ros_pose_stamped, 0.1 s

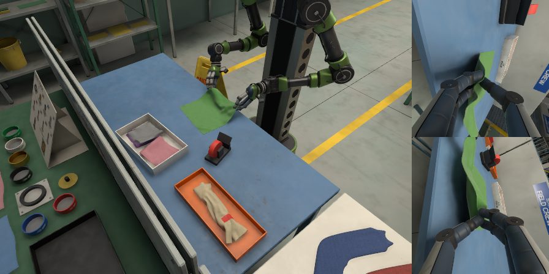R 391 -109 63, 75 57 -33, 40 -1 91, 0, tips 0 -2 142, 12 5 145, -12 5 145. L 390 114 63, 85 -14 -51, 51 1 86, 0, tips 0 5 146, 12 -3 147, -12 -4 147. Base. Camera 1140 888 944, -40 -57 -72, -80 60 -3
right_pose: {position: {x: 0.3915, y: -0.1094, z: 0.0633}, orientation: {x: 0.451, y: 0.679, z: 0.547, w: 0.190}}
right_gripper: {position: 0.0000}
right_thumb: {thumb_x: 0.0000, thumb_y: -0.0021, thumb_z: 0.1417}
right_index: {index_x: 0.0115, index_y: 0.0047, index_z: 0.1449}
right_middle: {middle_x: -0.0115, middle_y: 0.0053, middle_z: 0.1451}
left_pose: {position: {x: 0.3905, y: 0.1138, z: 0.0634}, orientation: {x: 0.634, y: 0.593, z: 0.301, w: 0.395}}
left_gripper: {position: 0.0000}
left_thumb: {thumb_x: 0.0000, thumb_y: 0.0051, thumb_z: 0.1456}
left_index: {index_x: 0.0115, index_y: -0.0033, index_z: 0.1470}
left_middle: {middle_x: -0.0115, middle_y: -0.0038, middle_z: 0.1470}
base: {forward: 0.0000, left: 0.0000, turn_left: 0.000}

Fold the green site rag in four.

right_pose: {position: {x: 0.3638, y: -0.1088, z: 0.0484}, orientation: {x: 0.459, y: 0.682, z: 0.540, w: 0.181}}
right_thumb: {thumb_x: 0.0000, thumb_y: 0.0068, thumb_z: 0.1369}
right_index: {index_x: 0.0115, index_y: -0.0041, index_z: 0.1409}
right_middle: {middle_x: -0.0115, middle_y: -0.0033, middle_z: 0.1409}
left_pose: {position: {x: 0.3637, y: 0.1144, z: 0.0491}, orientation: {x: 0.635, y: 0.589, z: 0.301, w: 0.399}}
left_thumb: {thumb_x: 0.0000, thumb_y: -0.0134, thumb_z: 0.1356}
left_index: {index_x: 0.0115, index_y: 0.0111, index_z: 0.1395}
left_middle: {middle_x: -0.0115, middle_y: 0.0107, middle_z: 0.1395}
